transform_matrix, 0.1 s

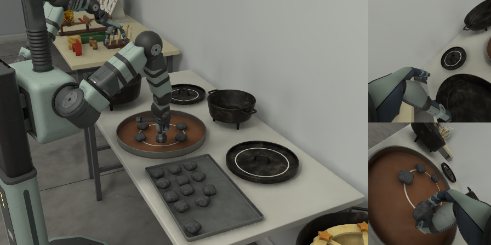R 463 -97 800, 0 -1 -100, 69 73 0, 40, tips 12 12 105, 20 64 105, 6 64 105, -8 36 47. L 564 397 1068, 1 0 -100, -100 -1 -1, 81, tips 13 11 103, 20 -89 104, 5 -89 105, -9 -34 56. Base. Camera -445 -1361 1675, 56 69 -46, 78 -63 0
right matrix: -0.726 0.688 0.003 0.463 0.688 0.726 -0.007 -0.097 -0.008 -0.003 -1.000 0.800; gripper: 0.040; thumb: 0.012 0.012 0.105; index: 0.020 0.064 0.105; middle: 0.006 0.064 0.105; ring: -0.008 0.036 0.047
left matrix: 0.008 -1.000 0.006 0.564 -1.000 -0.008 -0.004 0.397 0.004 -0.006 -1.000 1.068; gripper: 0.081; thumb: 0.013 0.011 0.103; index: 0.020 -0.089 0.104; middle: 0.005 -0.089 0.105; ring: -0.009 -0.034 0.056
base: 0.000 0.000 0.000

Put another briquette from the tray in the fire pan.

right matrix: -0.768 0.640 0.001 0.469 0.640 0.768 -0.009 -0.079 -0.007 -0.007 -1.000 0.776; gripper: 0.024; thumb: 0.013 0.028 0.102; index: 0.019 0.056 0.105; middle: 0.005 0.056 0.103; ring: -0.008 0.035 0.048
left matrix: 0.008 -1.000 0.006 0.564 -1.000 -0.008 -0.005 0.397 0.005 -0.006 -1.000 1.068; thumb: 0.013 0.010 0.103
